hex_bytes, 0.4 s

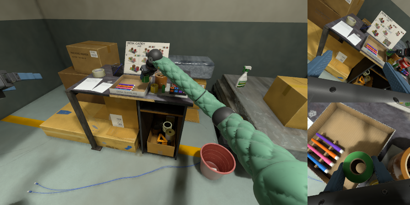R -61 374 841, -33 80 49, 82 -1 57, 54. L -457 198 393, 8 38 92, 94 -33 5, 110. Base. Camera 486, 0 59 81, 100 0 0

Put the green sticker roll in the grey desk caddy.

616A3551984380878F9968018087FC800800800000800800800
